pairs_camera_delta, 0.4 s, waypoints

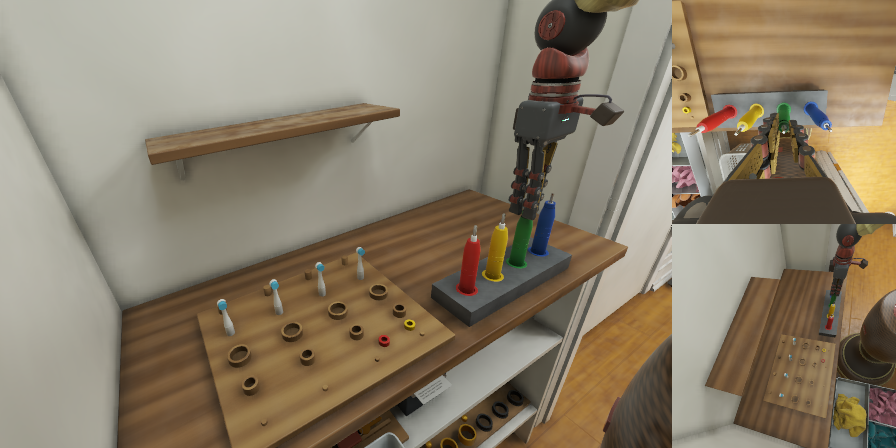R 347 -36 585, 7 88 47, 86 -29 41, 15. Base. Camera 432, -7 -88 -47

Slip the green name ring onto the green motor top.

position x=+0 y=+3 z=+2 rotation rx=+0.0 ry=+0.3 rz=+0.0 grip=+17 | base forward=+0 left=+0 turn_left=+0.0
